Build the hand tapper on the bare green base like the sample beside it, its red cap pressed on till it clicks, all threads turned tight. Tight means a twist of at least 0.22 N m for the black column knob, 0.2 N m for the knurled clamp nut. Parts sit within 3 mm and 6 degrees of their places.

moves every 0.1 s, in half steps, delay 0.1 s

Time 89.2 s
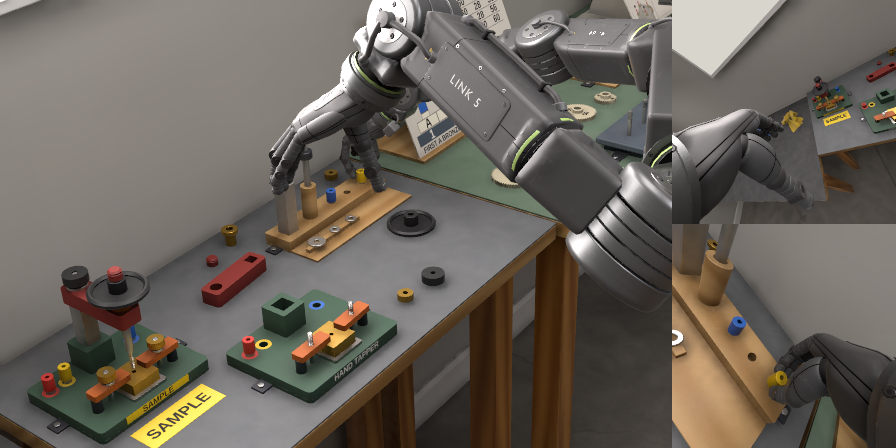C529 R498737718500600500409500541016t512525605i520553606m506553606r491534556l482532550e577664673 L488630508500600500596500472081t513510603i518411604m503410605r489410602l476412586e551614444

Rt500499500i500499500m500494500
Rt501505499i500497499m500498499
Rt502512497i499495498m499498498r500500498l500501499
Rt502515496i499494498m499497498l501500498
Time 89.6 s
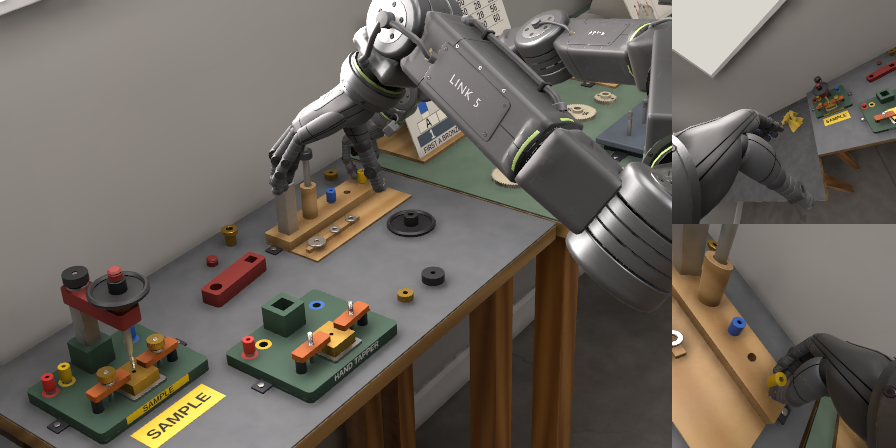C529 R498737718500600500409500541013t512524605i520551606m506549606r491534556l482532550e577664673 L488630508500600500596500472081t513510603i518411604m503410605r489410602l476412586e551614444

Rt501513496m500496498r500500497l501500498
R504494498i498492497m500495497l501500498
R503476500i498491497r500500498l500500498
R502454497t502512496r500500498l500500498
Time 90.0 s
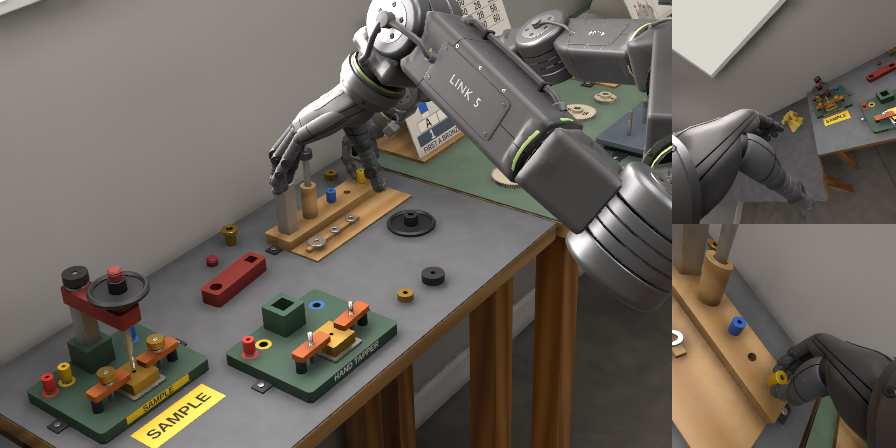C529 R498737718500600500409500541011t512527604i520551606m505549605r492534553l483533548e577664673 L488630508500600500596500472081t513510603i518411604m503410605r489410602l476412586e551614444

R504424488t502513496m500495498r500500498l500500498e526436525
R506402469r500500498
R512402438500498500500t502515495i498491497m500494498r500500498l500501498
R517418405t502516495i498490497r500500498
